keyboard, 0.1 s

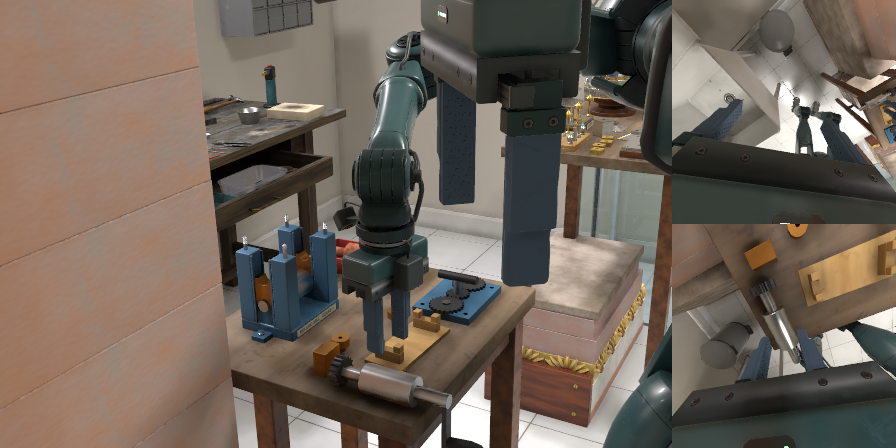R 43 475 877, 0 100 0, 68 0 74, 38. L 74 147 399, 0 100 0, -12 0 99, 110. Base. Camera 561, -2 35 94, 100 4 0

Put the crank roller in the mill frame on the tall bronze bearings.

R> d1 f3 s2 q2
